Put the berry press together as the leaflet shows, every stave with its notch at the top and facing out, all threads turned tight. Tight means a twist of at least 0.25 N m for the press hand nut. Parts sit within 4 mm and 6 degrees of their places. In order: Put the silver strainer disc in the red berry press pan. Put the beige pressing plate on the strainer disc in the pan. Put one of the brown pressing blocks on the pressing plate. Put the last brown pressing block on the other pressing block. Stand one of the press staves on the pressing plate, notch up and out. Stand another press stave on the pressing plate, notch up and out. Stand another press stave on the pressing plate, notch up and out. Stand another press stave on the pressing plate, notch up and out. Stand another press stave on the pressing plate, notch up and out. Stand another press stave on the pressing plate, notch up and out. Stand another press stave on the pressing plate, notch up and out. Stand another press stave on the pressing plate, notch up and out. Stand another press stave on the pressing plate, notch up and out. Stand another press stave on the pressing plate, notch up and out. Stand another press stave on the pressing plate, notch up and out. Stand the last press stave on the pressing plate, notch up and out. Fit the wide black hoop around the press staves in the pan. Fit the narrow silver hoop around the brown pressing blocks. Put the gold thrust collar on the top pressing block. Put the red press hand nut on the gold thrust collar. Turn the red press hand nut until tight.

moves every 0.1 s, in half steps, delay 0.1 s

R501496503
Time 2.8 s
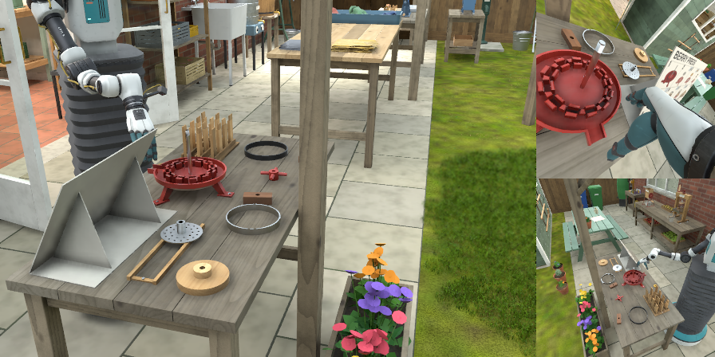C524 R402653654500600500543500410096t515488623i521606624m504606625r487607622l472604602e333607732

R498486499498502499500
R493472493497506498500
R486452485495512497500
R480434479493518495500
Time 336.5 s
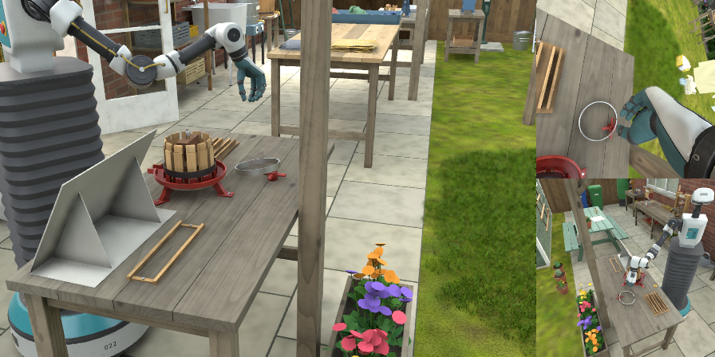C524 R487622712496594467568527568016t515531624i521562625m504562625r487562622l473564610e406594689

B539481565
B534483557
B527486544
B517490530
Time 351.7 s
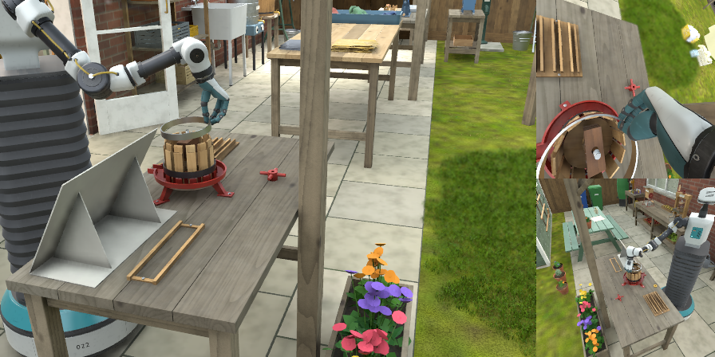C524 R452630663476595482581530551000t515539624i521553625m504552625r488543619l472551609e368595655

R498524503501494503500m501492496r501499499
R498530503
R501522503500498500500
R499518502r501497498
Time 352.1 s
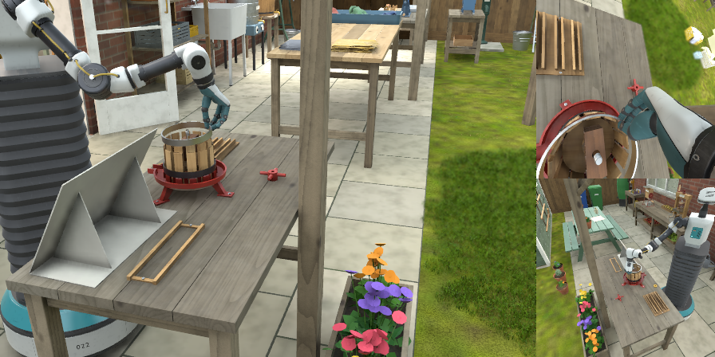C524 R452636664476595482579531553000t515539624i521553625m504552625r488544619l472551609e368596656

R496516502
R496508502
hold
hold
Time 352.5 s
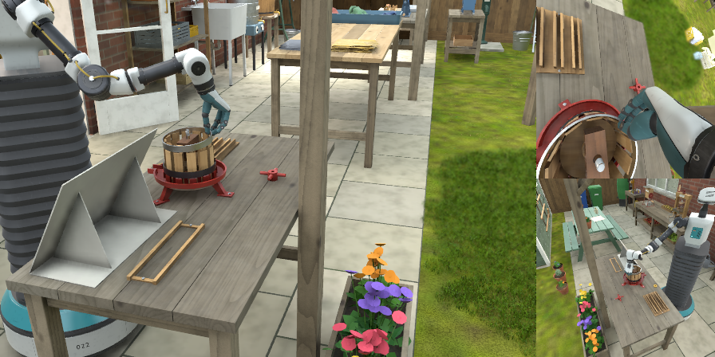C524 R452639664476595481579530553000t515539624i521553625m504552625r489544619l472551609e367597657

R497494501500500500500
hold
R497494501
hold
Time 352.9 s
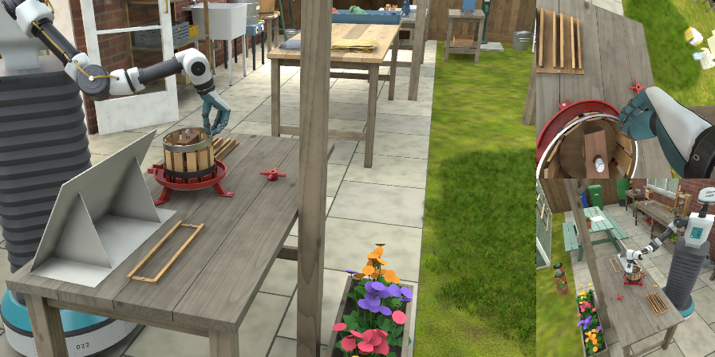C524 R452639664476595482579530554000t515539624i521553625m504552625r489544619l472551609e367597657

hold
R496494502500500500500t499515494i499493497m500496498r500499499
Rt500501500i500499500m500499500r500499500
Rt500498500i500502500m500502500r500502500l500502500
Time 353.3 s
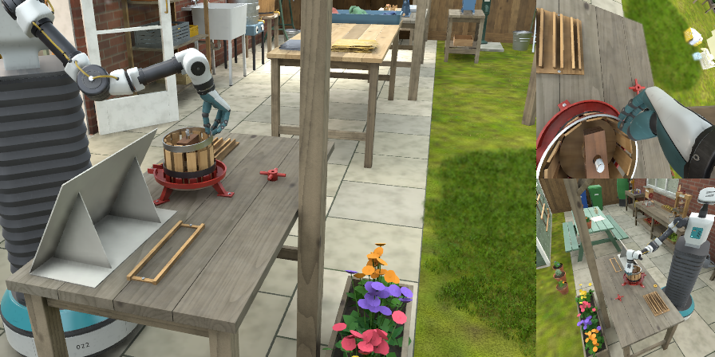C524 R452639664477596482579529554000t516538624i521553625m504552625r489544619l472551609e367597656

R497496501t500496500i500504500m500505500r500504500l500505500
Rt499493499i500509500m500508500r500511501l499512501
Rm500509500r499515502l500509500
Rt500496500l501507500
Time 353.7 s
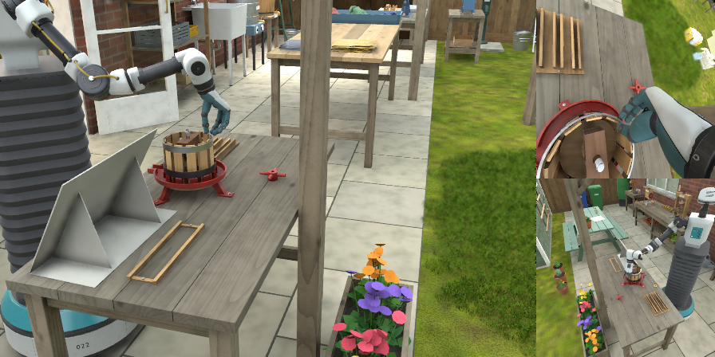C524 R452639664476595482579530554014t515531624i521561625m504560625r488553620l472560609e367597657

Rr499509502l501505500
Rr500505501
Rr500503501
R497482501
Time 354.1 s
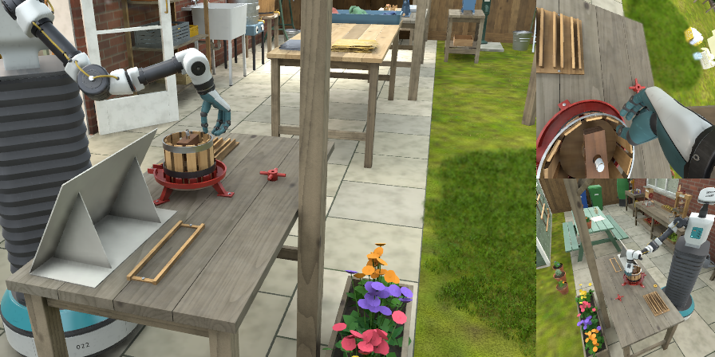C524 R452639664476595482579530554018t515530624i521563625m504563625r488563621l473565609e367597657

R497458501
R497440501
R497438501
R496450502
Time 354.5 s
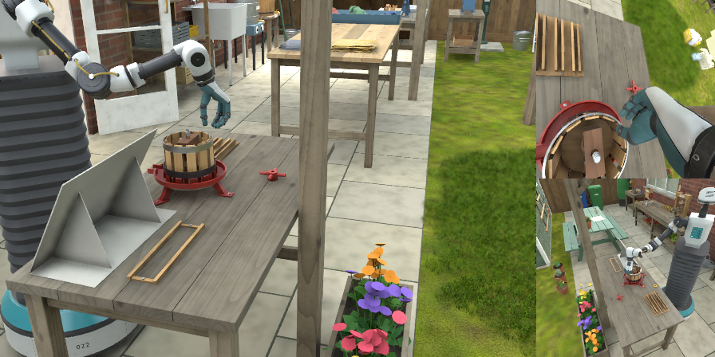C524 R452629664476595482579530553018t515530624i521563625m504563625r488563622l473565609e369595655

R496474502
R497490501
hold
hold
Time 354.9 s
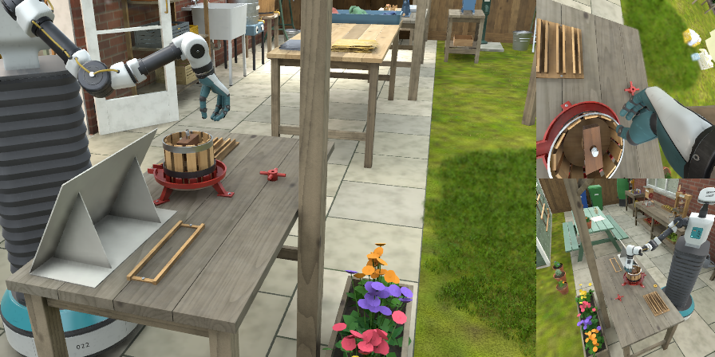C524 R452626664476595482579530554018t515530624i521563625m504563625r488563622l473565609e369594654

hold
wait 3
Ri500501500
Rt499495501i500508502m500503501r500499499
Rt499482503i501519503m500515503r501488491l502494497
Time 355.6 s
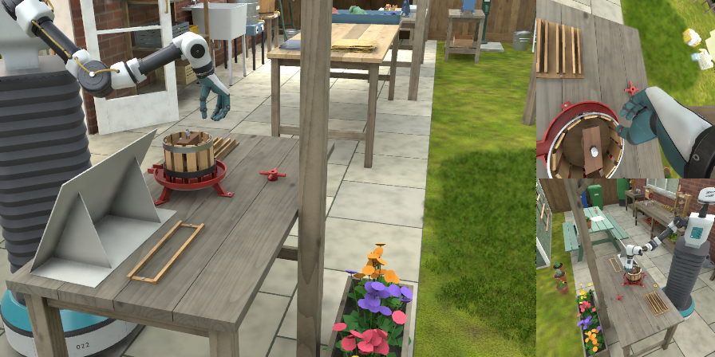C524 R452626664476595482579530554018t515530624i521563625m504563625r488563622l473565609e369594654

Rt500468501i502533501m501528502r501479473l505480485
Rt500464498i502532498m502531501r502478455l507473466
Rt501473496i502522497m502529498r501489456l505481456
Ri501512497m502518497r500498475l501494467
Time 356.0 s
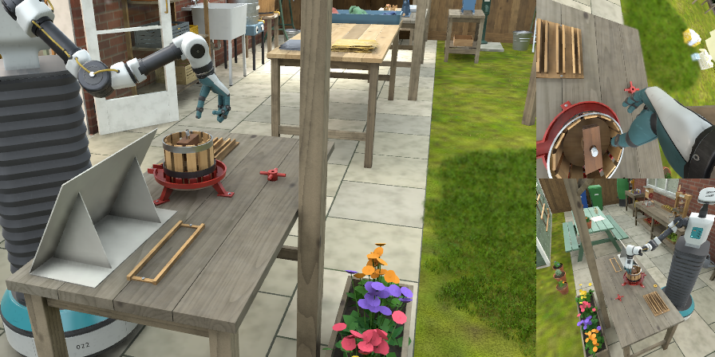C524 R452626664476595482579530554083t515497625i523598627m505592628r489539585l479540586e369594654

Rr500502490l500500485
Rr500501496l500501496
R494496505t500506501i500492501m500494500l500501497
R479496517502492497500t500511501i500488501m500488500
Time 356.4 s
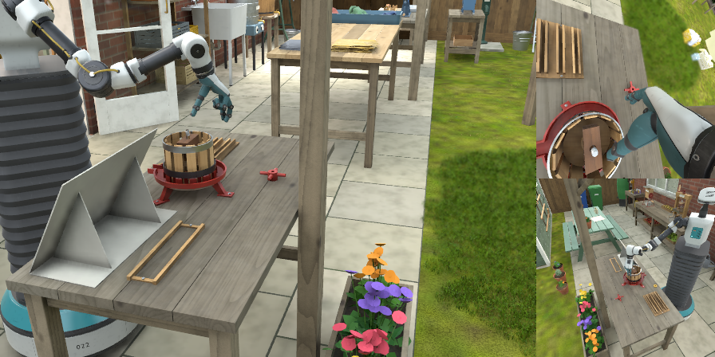C524 R452626664476595482579530554096t515488623i524605624m506606625r490540567l479538562e369594654

R459496532505484493500t500515501i500487500m500488500
R434496550506478492500t500513500i500490500m500488500
R420496564508472491500t499512500i500489500m500488500
R414496569511468491500t499512500i500488500m500488500
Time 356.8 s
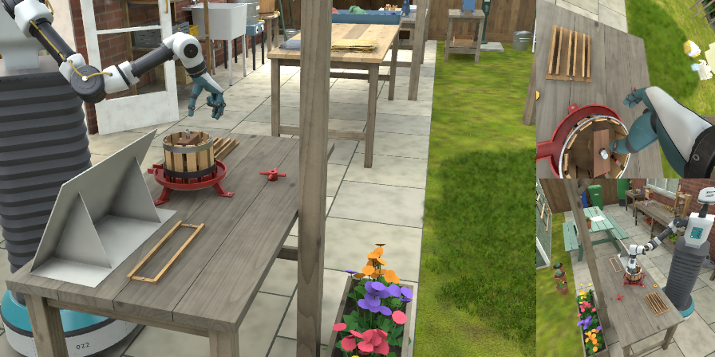C524 R443626671483597482573524564071t516504624i524590625m506591625r490540566l478539559e359599647

R413498571513468492500t500507500i500496500m500495500
R411498573512468493500t500505500i500496500m500495500
R415504570512468493500m500498500
R423526563513470495500t501509499i500494499m500494499r500500498l501500498
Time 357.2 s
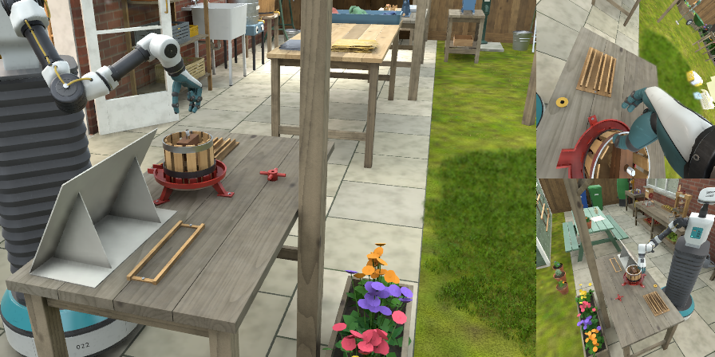C524 R425626686493599487557515581053t515513624i524581626m506582625r490540566l478539559e347603640

R433554556512474496500t500503500i500498500m500498500r500500499l501500500
R448576544508480498500t501510499i500495499m500494499r500500498l500500498
R460588538507484497500t500496500i500502500m500501500r500500501l500500501
R464596531506486499500
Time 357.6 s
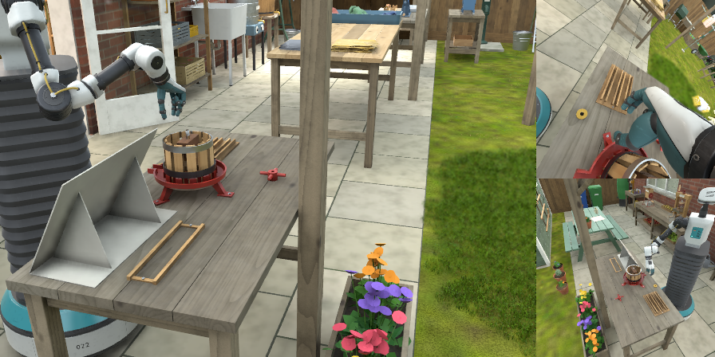C524 R412639696497600494543507590041t516520624i524576625m506577625r490540565l479539558e335611645

R465598529506486499500m500503501
R466598528504488498500
R469596527505488496500
R470594526504488498500
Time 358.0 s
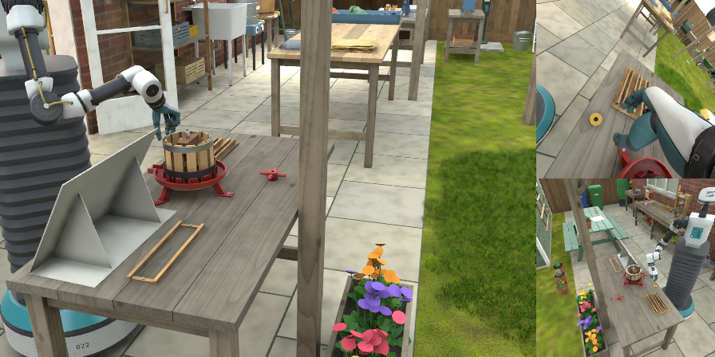C524 R406660702499600497534503594050t515515624i524579625m506579625r490540566l478539559e325618655

R476586520504490498500
R485570514
R493552507
R498524503
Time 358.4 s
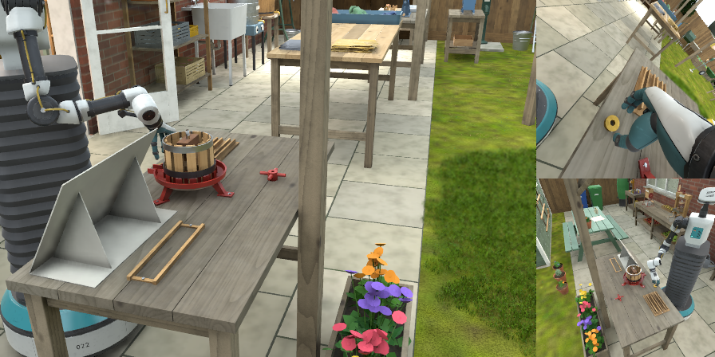C524 R401677706500600500529500596050t515514624i524579625m506579626r490540566l478539559e321620662

hold
hold
R499498502
hold
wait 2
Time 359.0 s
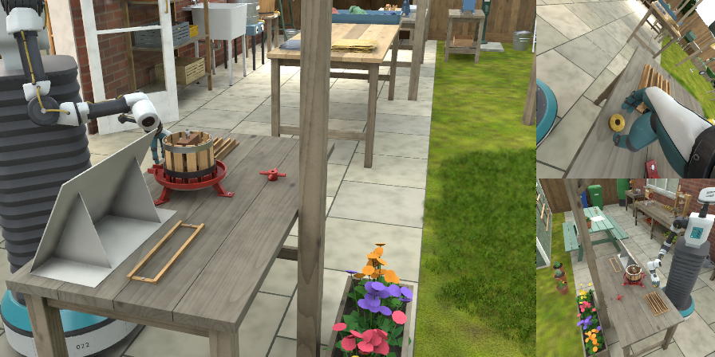C524 R401679706500600500529500596050t515514624i524579625m506579626r490540566l478539559e321620662

hold
hold
R502498501
hold
R502498501
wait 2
R499510504502498501500
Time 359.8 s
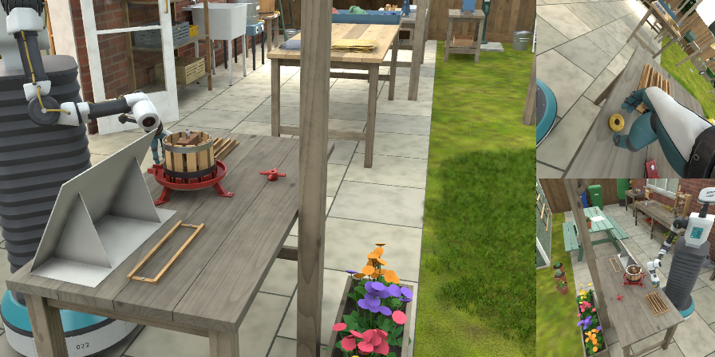C524 R402679706500600500529500596050t515514624i524579625m506579626r490540566l478539559e321620662

R499524504
R499530504
R498526503
R498514503
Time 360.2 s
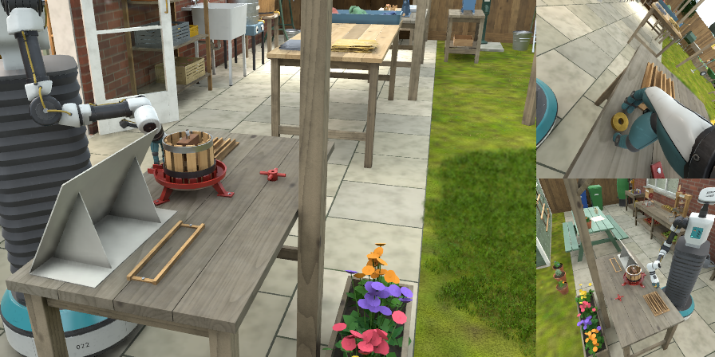C524 R402685706500600500528500596050t515514624i524579625m506579625r490540566l478539559e322621664

R499504502
Rm500501500
hold
Rt499507500i500495500m500494500
Rt500503500i500499500m500499500
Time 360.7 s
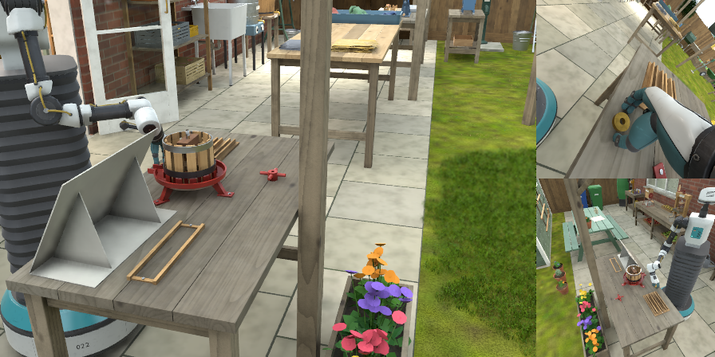C524 R402685707500600500528500596050t516514624i524579625m506579625r490540566l478539559e323621664

Rt500510500i500496500m500496500r500500498l500500499
Rt501517498i499494500m500494499r500500497l501500497
Rt501519497i499492499m500493498
Rt501517497i499492499m500493498r500500497
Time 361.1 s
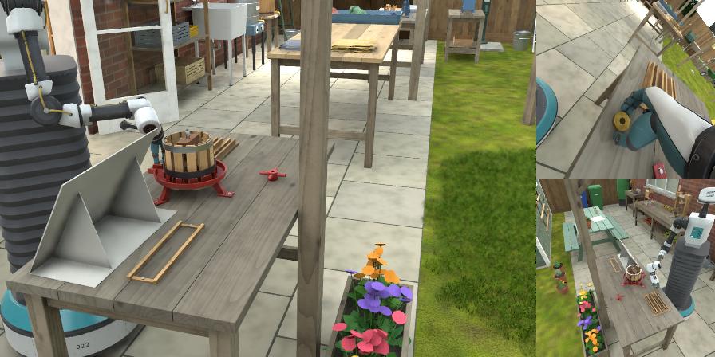C524 R402685706500600500528500596036t516523624i523574625m506573625r490540564l479539558e323621664

Rt500512498i500491499m500492499r500500497l501500498
Rl500500498
Rr500500497l500500498
R497500501t500514497i499491499m499492498l500500498
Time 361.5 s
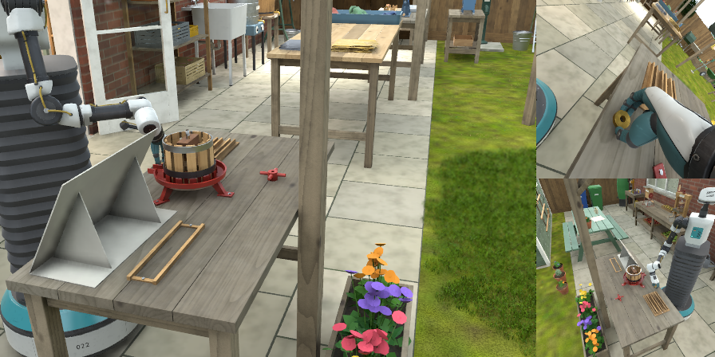C524 R402685707500600501528499596030t516526624i524572625m507570625r490540561l479540555e323621664

R497478501i499490498r500501497l500501498
R498450499
R505414496t500510498i499493499m500495499r500501498l500501498
R510394490t500509498i499494499m501496499r500501498
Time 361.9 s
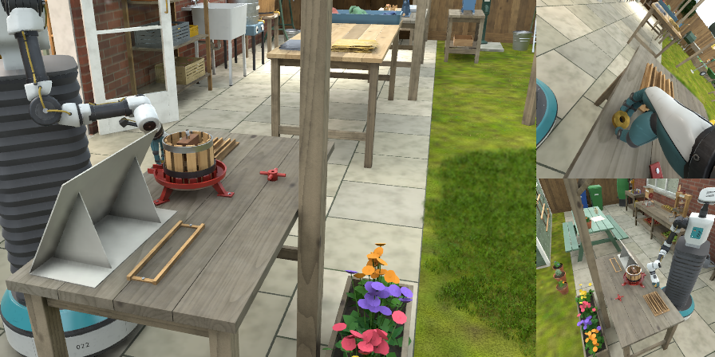C524 R402679706500600500528500596029t516526624i524571625m506569625r490541558l478540553e322620661

R517386478t500511498l500501498
R524390468t501512497r500501499
R530390463i499493499m500495499r500502499
R532394461t501511498
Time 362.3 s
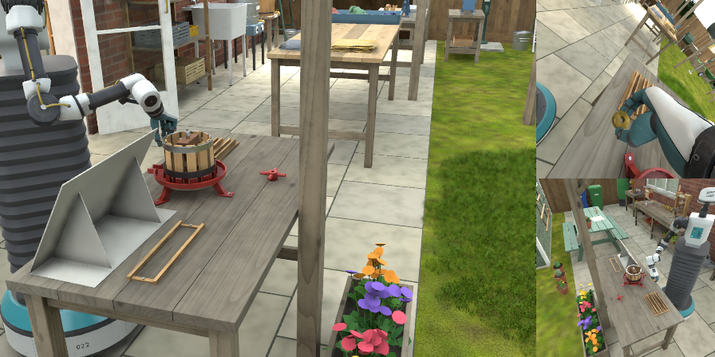C524 R406656701500600500528500596030t515526624i524571626m507569625r490542556l478541551e330613646

R533394459t501510498i499494499m500496499
R534398458t501509498
R542408446t500508498i500495499
R551426436t500507498m500497499
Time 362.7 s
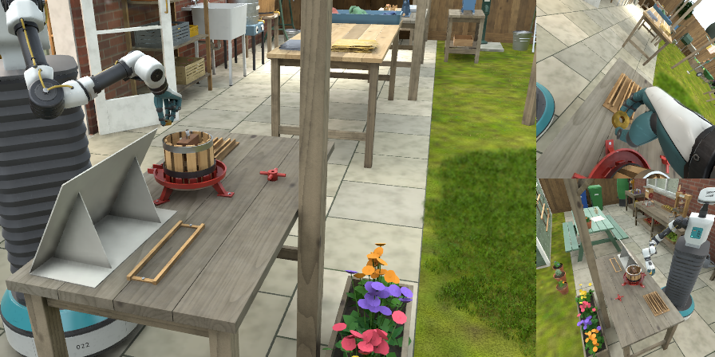C524 R413635691500600500528500596030t516526624i523571626m507569625r490543556l478542551e342595627

R560458423i500496499
R569484414500502500500m500498499
R572496409t501509498i499495499m500497499
R572498409t501510498m500496499
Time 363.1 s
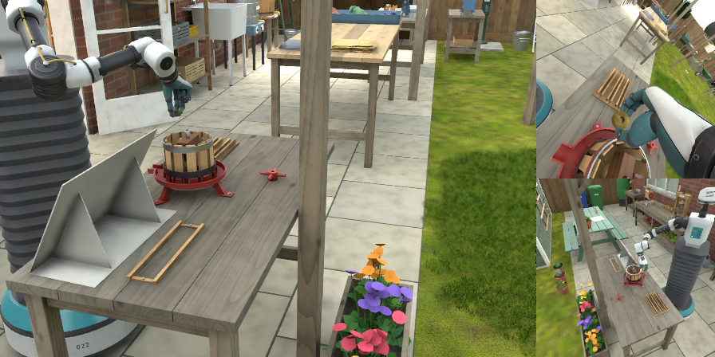C524 R424627677500600500528500596030t516525624i524571626m507569625r490543556l478542551e348583621

R568498411t501512497i499493498m499495498
R563498415
R553496430t501513497m500494498
R537496450i499492499
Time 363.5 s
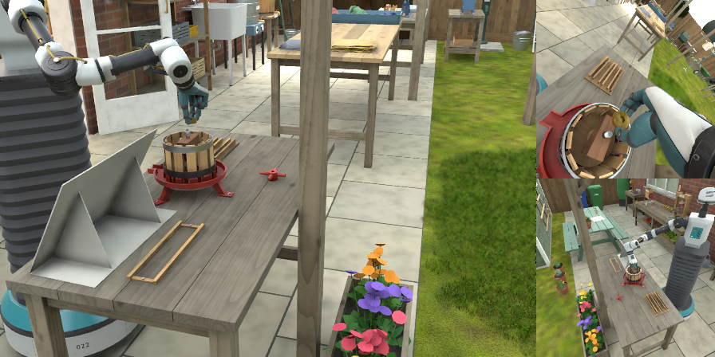C524 R441627656500600501529499596029t516526624i524571625m506569625r490543556l478542551e359582628

R519496476t501515497
R503496492t501515496
Rt501514496
Rt501512497
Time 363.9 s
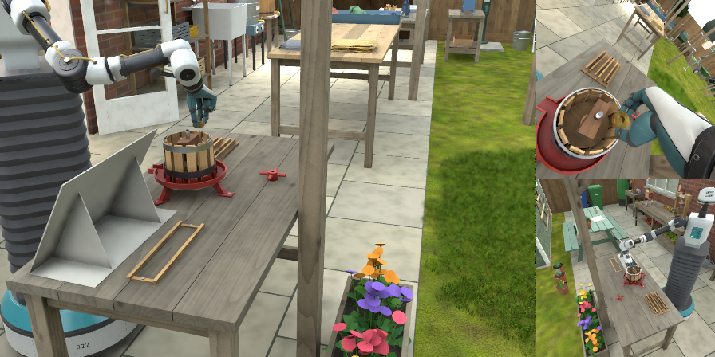C524 R445627651500600500529500596029t516526624i524571626m507569625r490543556l478542551e362582630

Rt501510498i499493499m500495499
Rt501509498m500496499
hold
Rt501508498i499494499
Ri499495499m500497499
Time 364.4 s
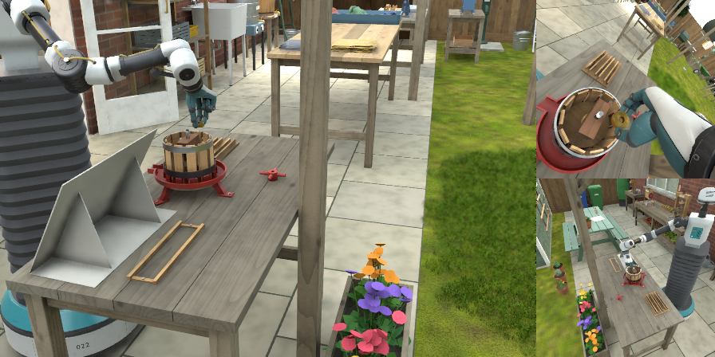C524 R445627651500600500529500596030t516525624i524571626m507569625r490543556l478542551e362582630

Rt500507499
Rl500500501
R496496502t500509498
hold
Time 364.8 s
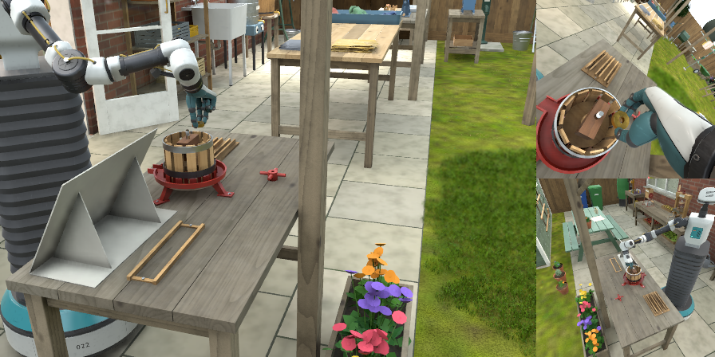C524 R445627651500600500529500596030t516525624i524571626m507569625r490543556l478542551e361582630

Rt501507498m500498499r499500501
hold
hold
R477494506499500502500t501510498m500497499l501500500
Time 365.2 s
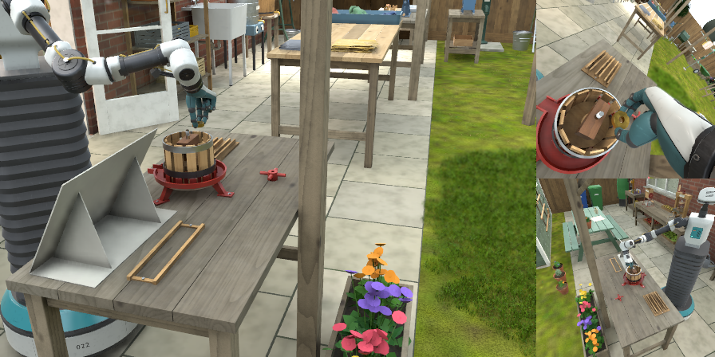C524 R445627651500600500529500596030t516525624i524571626m507569625r490543557l478542552e361582630

R458494512t501512497i499493498m500496499
R449502514499500502500t501513497r500500499
R458510512
R474516509m500495499l500500499
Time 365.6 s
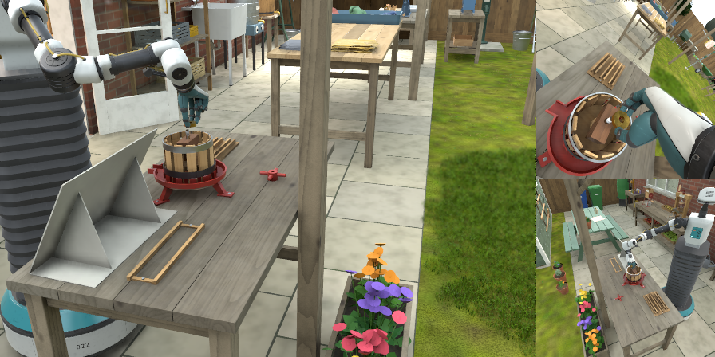C524 R436629653499600499529501596029t516526624i524571625m507569625r490543556l478542551e354579621

R489518505t500513497i499492498
R498518503
R501516503
R499518502499500502500i499493499
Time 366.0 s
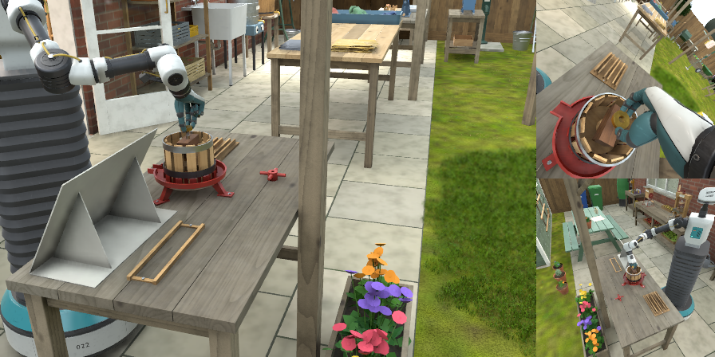C524 R435633654499600500529501596029t515526624i524571625m507568625r490543556l478542551e353581622

R497522501
R497520501t502511498
R496516502t502510498
R498508503m500496499
